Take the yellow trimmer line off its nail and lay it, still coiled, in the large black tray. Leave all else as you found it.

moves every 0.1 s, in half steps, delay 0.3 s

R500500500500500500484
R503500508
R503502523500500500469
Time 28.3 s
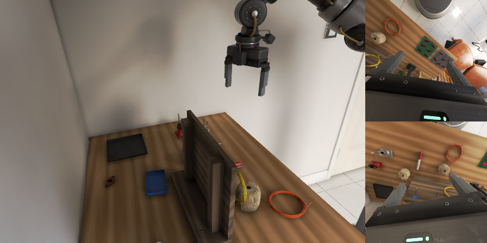C528 R544567423500600500567500426110e571478476 L616559339500600500567500426110e676459329

R506508547496498502500
R509518572490496503476
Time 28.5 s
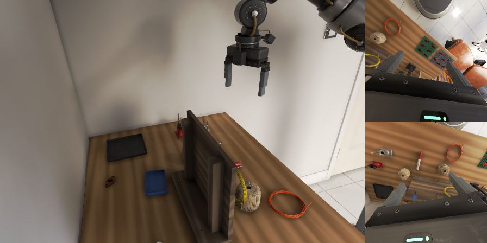C528 R544567423500600500567500426109e571478476 L616559339500600500567500426110e676459329

R512528570481494506500
R510536548472494511483
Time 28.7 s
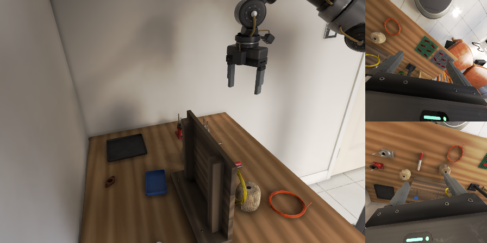C528 R544567426500600499567500426080e572478479 L616559339500600500567500426110e676460329

R508540515468494512500e519604605
R505542489466494514483e516610581
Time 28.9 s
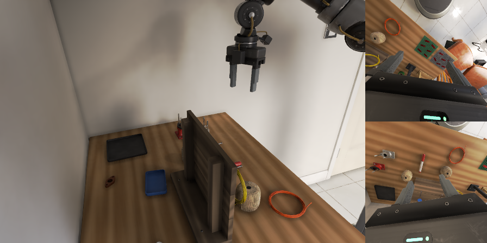C528 R545569434499600494569497427063e573482488 L616559339500600500567500426110e676460329

R503536472468496512500e513604560
R504532466472498513500e509594541
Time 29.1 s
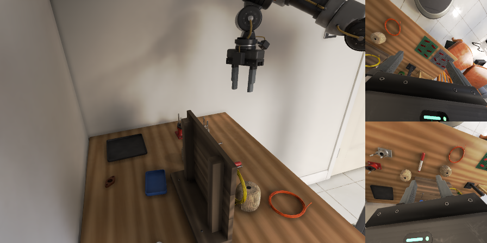C528 R546573438495598483571492430048e576492501 L616558340500600500567500426110e676460329

R504528466476498511500e509572529
R503530456474498513500e511542522
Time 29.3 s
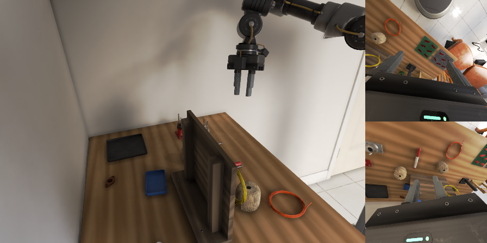C528 R547578436491595471573487433032e577503510 L616559340500600500567500426110e676459329

R503536444470500514500
R502538434468502516500
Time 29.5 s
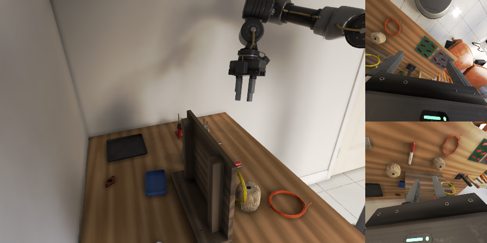C528 R547581433487592462574483435032e578514515 L616558339500600500567500426110e676460329

R503540428468502518500
R501540422468504518500
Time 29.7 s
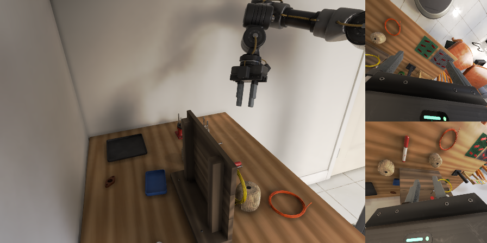C528 R547584428483587453575480437032e579519517 L616559340500600500567500426110e676460329

R500542415470506518500
R497540411474510519500
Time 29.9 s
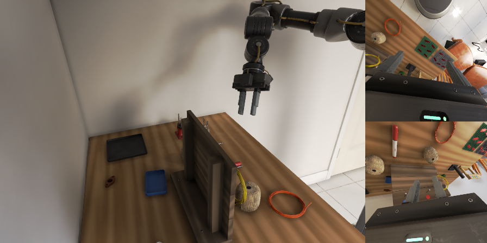C528 R548588421478580444576478439032e580520518 L616558339500600500568500426110e676460329

R497542405477512519500
R496540401481516520500
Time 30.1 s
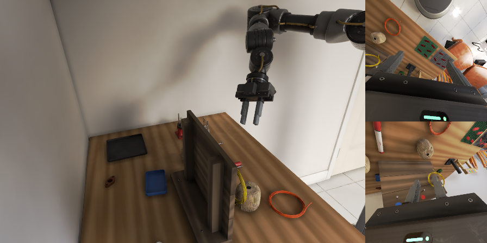C528 R548593412472571436577476440032e578525517 L616558339500600500568500426110e676460329

R494538401488518519500
R492532402494522517500
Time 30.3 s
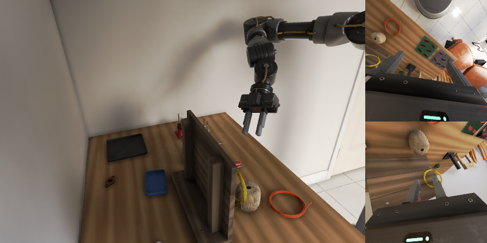C528 R548597403466563431576475440032e575536514 L616558339500600500567500426110e676460329

R488528404498526516500
R485522410505530513500
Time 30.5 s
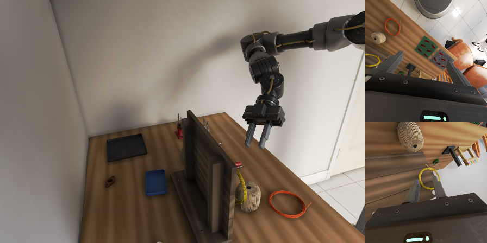C528 R547601392458556429574477437032e573551508 L616559339500600500567500426110e676460329

R484518417511534509500e498594365
R485510428515534506500e501572361
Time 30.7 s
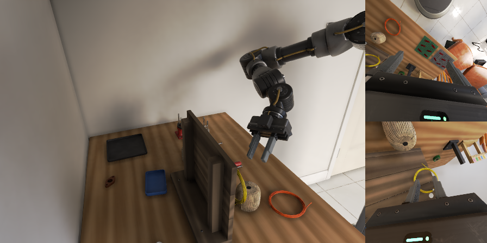C528 R546604382449552432570480432032e572567499 L616559339500600500567500426110e676459329

R483506438518534504500e511562362
R485500454518528502500e516550385
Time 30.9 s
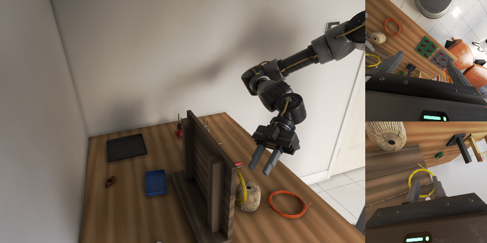C528 R545606373440552439563484424032e572580486 L616559339500600500567500426110e676460329

R490500469516522502500e515532407
R492498481512518501500e510516433
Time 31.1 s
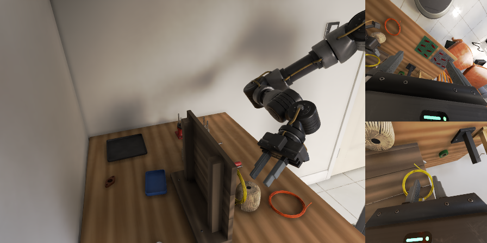C528 R543607365432554449554490417032e572588472 L616558339500600500567500426110e676459329

R493498489508512501500e505508458
R497500494
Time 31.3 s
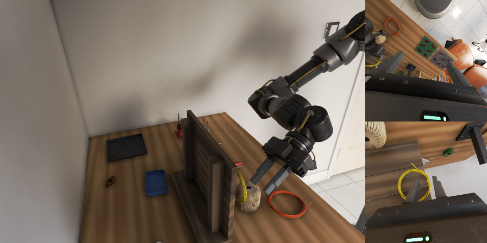C528 R542607360428556459547495412032e574593459 L616559339500600500567500426110e676460329

hold
hold
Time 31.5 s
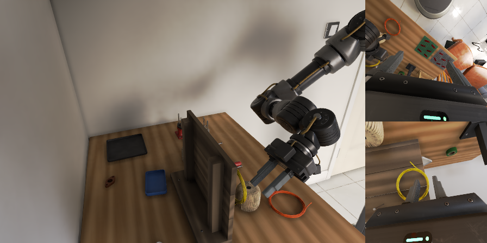C528 R541607358425557465541499409032e575595452 L616559339500600500567500426110e676460329

R488502497500502500500
R473504491
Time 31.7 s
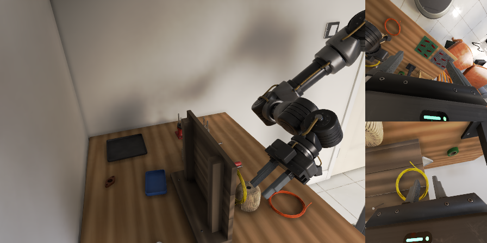C528 R541607358425557467540500408032e575596449 L616559339500600500567500426110e676460329

R463504485
R462504485
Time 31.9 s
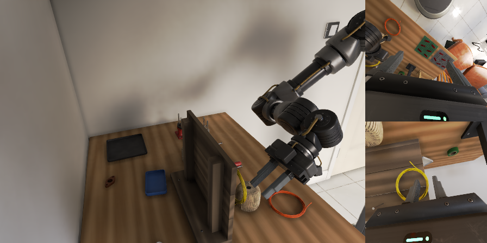C528 R541607358425557467540500408032e575595449 L616559339500600500567500426110e676460329

R469502488
R481502492
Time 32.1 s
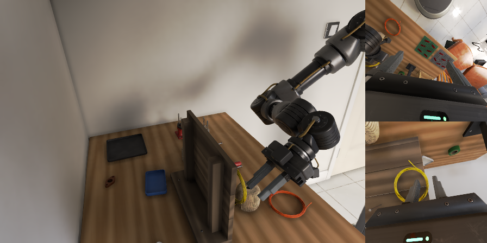C528 R536608356425557468539500408032e573593448 L616559339500600500567500426110e676460329

hold
R498500500
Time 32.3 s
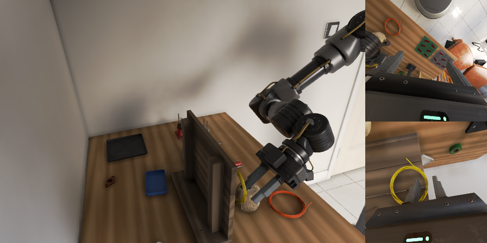C528 R533608355425557468539500408032e572592447 L616559339500600500567500426110e676460329

hold
R500500500500502500468
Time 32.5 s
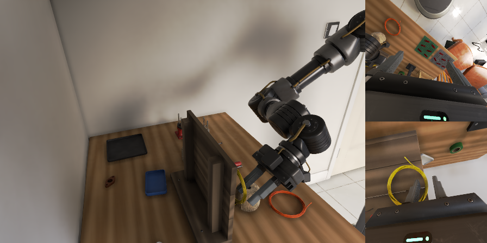C528 R532608354425557468539500408032e571591447 L616559339500600500567500426110e676460329

hold
hold
hold
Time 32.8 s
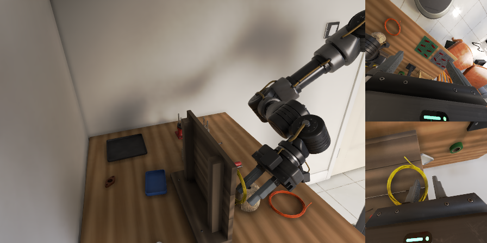C528 R532608354425557468539500408032e571590447 L616559339500600500567500426110e676460329

hold
hold
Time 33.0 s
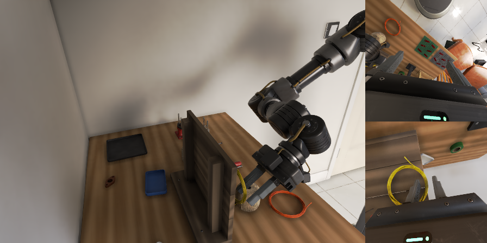C528 R532608354424557468539500408024e571590446 L616559339500600500567500426110e676460329

hold
hold
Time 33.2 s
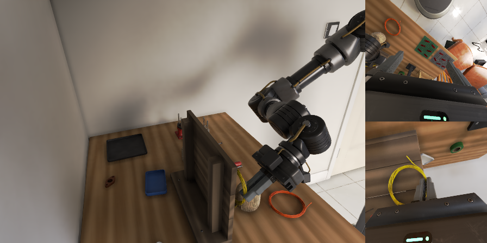C528 R532608354424557468538500408003e571590446 L616559339500600500567500426110e676460329

R502492500500498498500
R504484500
R516478504
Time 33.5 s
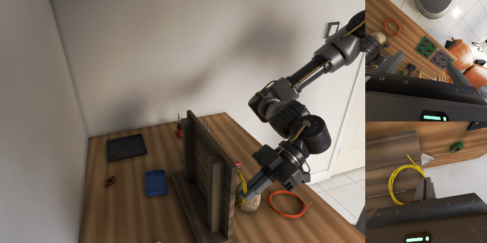C528 R532608354424557468539500408003e571590446 L616559339500600500567500426110e676460329

R529476510
R541486513
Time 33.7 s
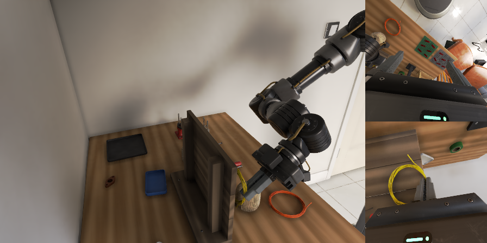C528 R532607354425558468539500408003e572591446 L616559339500600500567500426110e676460329

R544494515
R539498513
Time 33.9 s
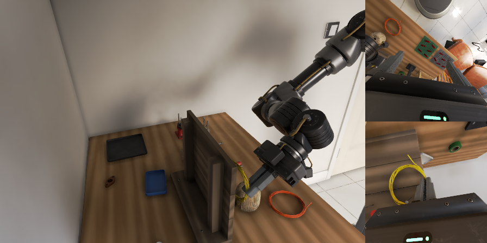C528 R534605355425558468540500408003e575594445 L616559339500600500567500426110e676460329

R527502509500500500500
R514500504
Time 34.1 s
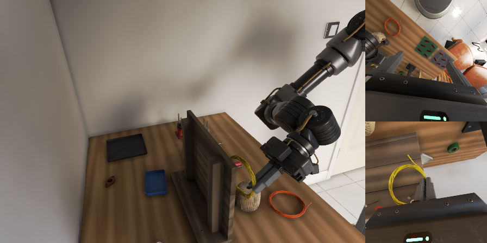C528 R538603356425558468539500408003e577597445 L616559339500600500567500426110e676460329

hold
hold
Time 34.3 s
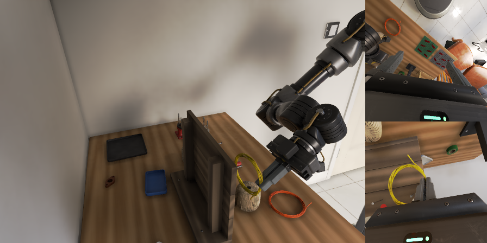C528 R542603358425558468539500408003e579599446 L616559339500600500567500426110e676460329

hold
R502502514504498500500
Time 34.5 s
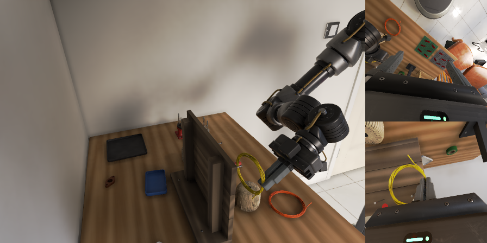C528 R543603358425558468540500408003e579599446 L616559339500600500567500426110e676460329

R502504534510498501500
R504508563520496504500
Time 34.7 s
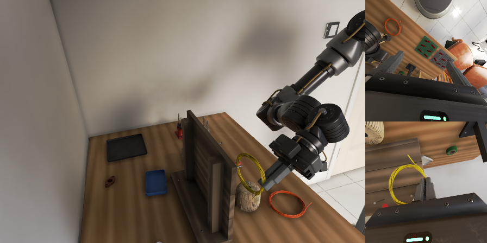C528 R543603358425558468539500408003e580600446 L616559339500600500567500426110e676460329

R504508587528496505500
R502510601534494504500
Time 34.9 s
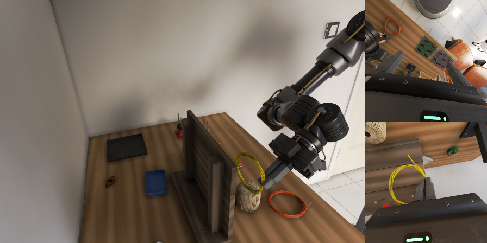C528 R543604360425559468540502408003e580600447 L616559339500600500567500426110e676460329

R501510605536494504500
R497510606538494505500e539520561
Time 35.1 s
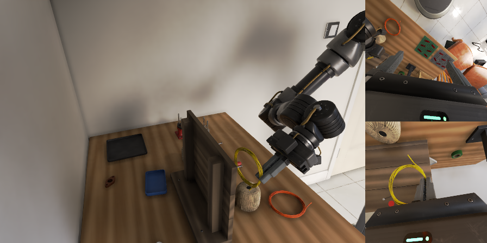C528 R543605367425560472542510410003e583603450 L616559339500600500567500426110e676460329

R493510606538492505500e534512565
R489510603538492505500e530504566
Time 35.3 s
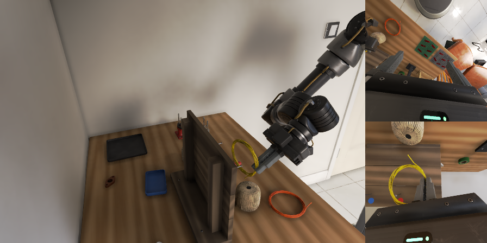C528 R543606378425562477544521413003e588607456 L616559339500600500567500426110e676460329

R488508601538492505500e524496569
R486508597538492503500
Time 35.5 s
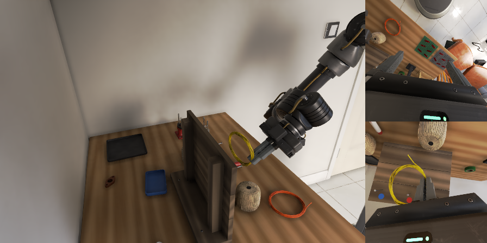C528 R543607389424563483546533417003e592609463 L616559339500600500567500426110e676460329

R482508597538490503500
R477508592538490503500
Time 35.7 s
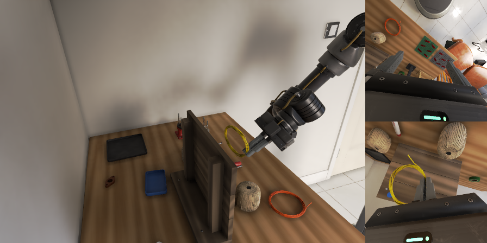C528 R542608400424564489548544424003e596610470 L616558339500600500567500426110e676459329

R473508589536488500500
R470508585536488498500
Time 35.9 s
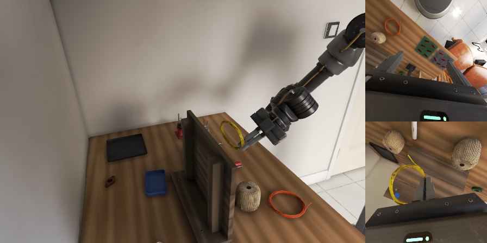C528 R540609410424564495550554433003e598609477 L616559339500600500567500426110e676459329

R468506581536486498500
R465504574536486498500
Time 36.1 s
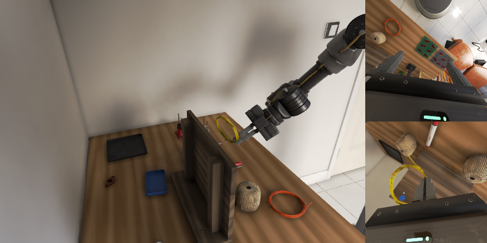C528 R538610419423564500552563443003e600607484 L616559339500600500567500426110e676459329

R461504572536486498500
R456504567537484496500
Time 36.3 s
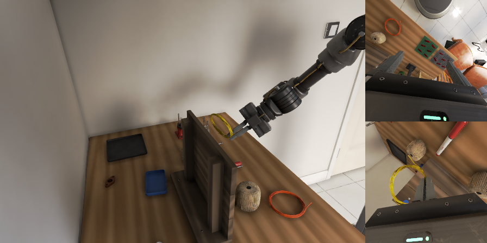C528 R534611428423564505555570454003e603606490 L616559339500600500567500426110e676459329

R454504563535484494500
R453504555533482492500
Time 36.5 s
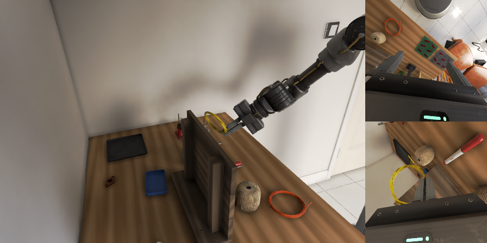C528 R530611436424564509558574467003e605605494 L616559339500600500567500426110e676459329

R448500550533482492500
R446502546533480492500
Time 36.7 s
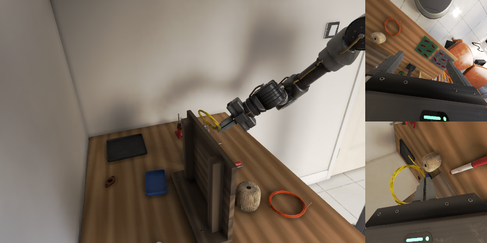C528 R525612443424564513561577481003e606604497 L616559339500600500567500426110e676459329

R442500543531480490500
R443500535530478488500
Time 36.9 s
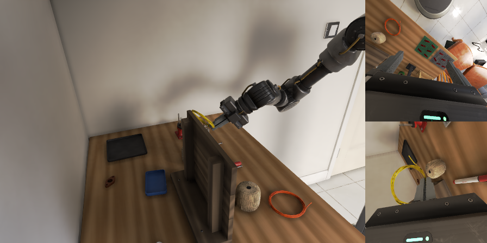C528 R520613449425564516564576494003e608606495 L616559339500600500567500426110e676459329

R444500531530478486500
R442498527530478486500
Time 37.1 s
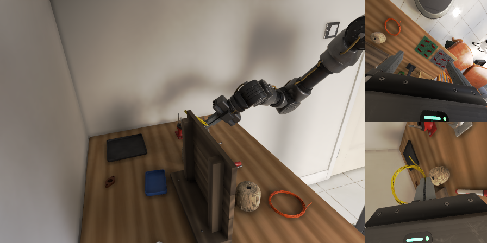C528 R513613455426565518567573511003e607608490 L616559339500600500567500426110e676459329

R443498523528478485500
R443498521526476483500
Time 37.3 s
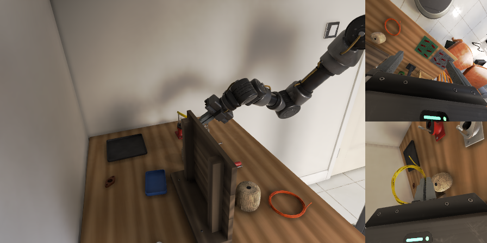C528 R508613457427566519569569521003e606609487 L616559339500600500567500426110e676459329

R443498519524476481500
R446498514524476481500
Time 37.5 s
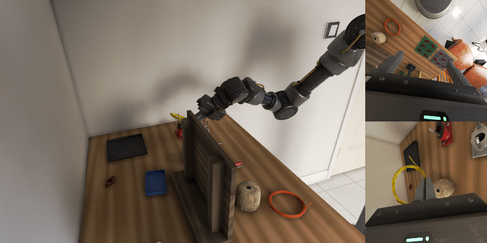C528 R502613460429568521570563534003e602609483 L616559339500600500567500426110e676459329

R446496514524476481500
R448498512523476481500
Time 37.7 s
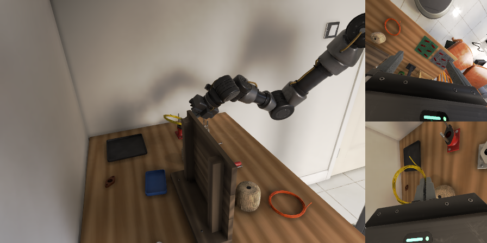C528 R496613462432570521570554546003e597607480 L616559339500600500567500426110e676459329

R448496510523476481500
R451498508523476481500
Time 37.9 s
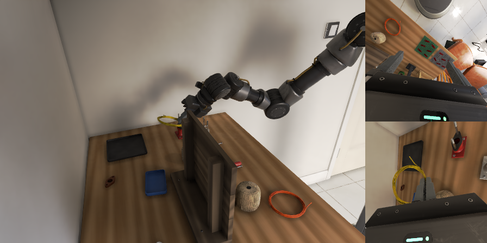C528 R490613464435573522570545556003e591604478 L616559339500600500567500426110e676459329

R453498506521476480500
R453498506521474478500
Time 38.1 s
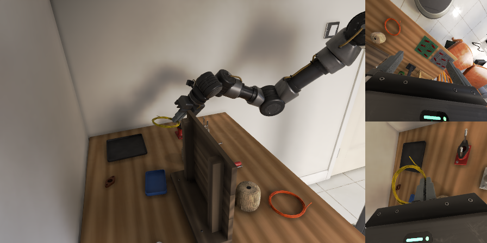C528 R484613465439576522567535566003e585599476 L616559339500600500567500426110e676459329

R457498505521476480500
R465498506518480484500
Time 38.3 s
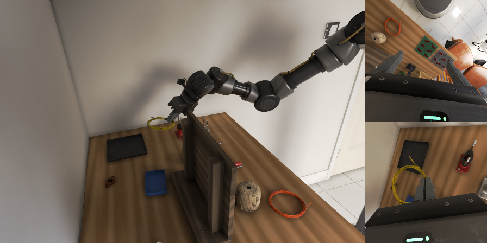C528 R479613466442578524563524574003e579594476 L616559339500600500567500426110e676459329

R471498505514482488500
R481498504509488491500
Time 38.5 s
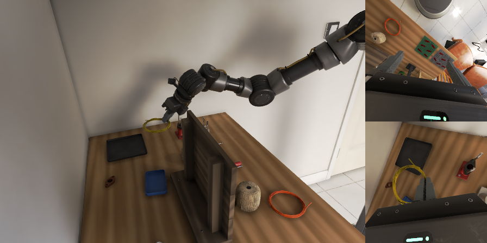C528 R474613466446581525557513581003e573587475 L616559339500600500567500426110e676459329

R490498501505494495500
R496498500502498498500
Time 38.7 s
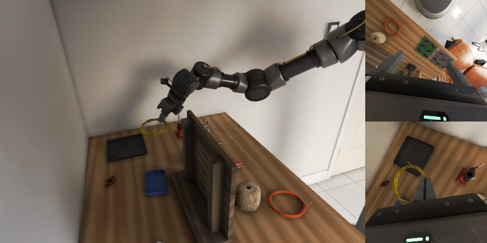C528 R470613467449582526552505585003e568581474 L616559339500600500567500426110e676459329

hold
R500500500
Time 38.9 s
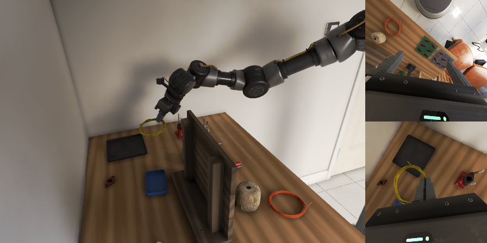C528 R469613467451583527549501587003e566578474 L616559339500600500567500426110e676459329

hold
hold
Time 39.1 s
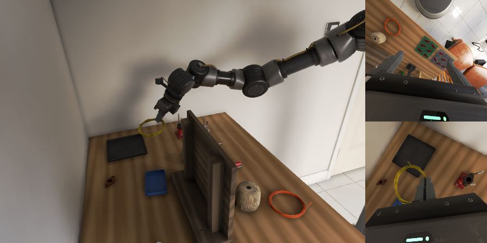C528 R468613467451583527548500588003e565577473 L616559339500600500567500426110e676459329

B503500498
B512500494
B525500487
B538499480
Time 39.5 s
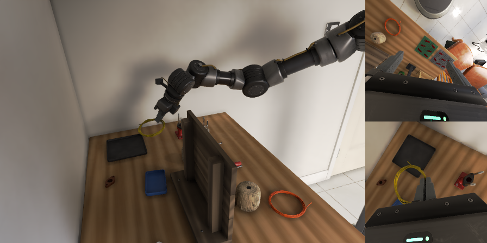C528 R468613467451583527548500588003e565577474 L616559339500600500567500426110e676459329

R492508497 B548499474
R494506499 B556499471
